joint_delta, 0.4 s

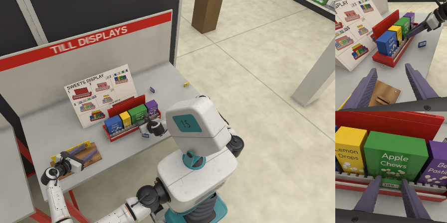R joints 88 13 -100 105 -144 86 99, 559 3 913, 76 0 -65, 0 -100 0, 45. L joints 84 94 -82 98 -37 60 -66, 470 364 1030, 48 -72 -50, -83 -55 0, 65. Torso joints 319. Base. Camera -207 366 2108, 50 -36 -79, -54 -84 5

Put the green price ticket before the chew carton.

R499499500497500499499515 L500500500499500500500500 B500500500
